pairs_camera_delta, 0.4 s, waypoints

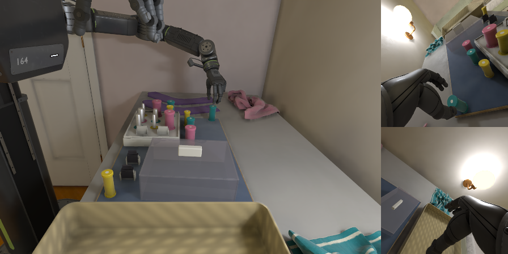R -91 -120 259, -5 90 43, 99 10 -10, 81, tips 13 -10 103, 18 89 104, 3 90 105, -11 90 102, -24 88 86. L 88 -111 845, -4 91 40, -38 -39 84, 44, tips 13 -11 104, 20 -67 105, 5 -68 106, -8 -34 55, -18 -32 50. Base. Camera 1143, 5 -90 -43

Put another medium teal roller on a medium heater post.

R: position x=-1 y=+0 z=+0 | L: position x=+5 y=+8 z=+6 rotation rx=+0.3 ry=+0.0 rz=-0.5 grip=+1 thumb thumb_x=+0 thumb_y=+0 thumb_z=+0 index index_x=+0 index_y=+0 index_z=+0 middle middle_x=+0 middle_y=+0 middle_z=+0 little little_x=+0 little_y=+0 little_z=+0 | base forward=+0 left=+0 turn_left=+0.0
